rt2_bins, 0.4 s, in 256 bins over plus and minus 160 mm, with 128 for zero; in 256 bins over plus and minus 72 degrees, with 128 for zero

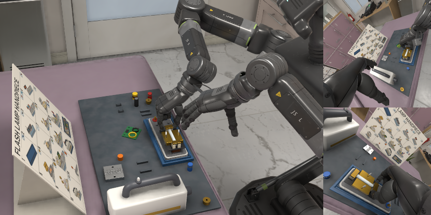R 526 -125 76, 0 -1 -100, 100 -5 0, 12, tips 14 26 124, 15 61 125, 6 45 63, -10 43 56, -22 42 51. L 520 148 292, 0 0 -100, -77 64 0, 96, tips 15 12 123, 21 -106 124, 4 -106 125, -13 -107 122, -28 -104 102. Camera 922 867 950, -28 -75 -60, -94 33 3

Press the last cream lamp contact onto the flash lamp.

0 128 128 126 128 128 128 255 128 128 128 128 128 128 128 128 128 128 128 128 128 128 128 128 128 128 128 128 128 0 128 128 128 128 128 128 128 128 128 128 128 128 128 128 128
